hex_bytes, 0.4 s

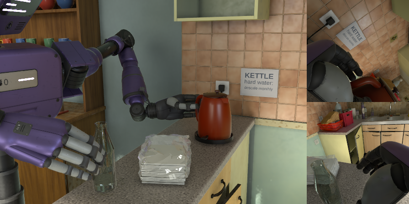R -248 375 925, 32 72 62, 93 -10 -37, 150, tips 26 -6 218, 37 170 220, 7 170 219, -22 171 213, -48 168 186. L 229 392 1621, 77 -8 -63, -63 6 -78, 68, tips 26 -34 217, 36 -128 219, 7 -129 219, -22 -129 213, -48 -133 191. Camera 552, -1 23 97, 100 2 0

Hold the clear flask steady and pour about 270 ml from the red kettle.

8008018008008008001C28008008008008008008008008008008008008008008008A97BB57680080080099A800800800800800800800800800800800800800800800
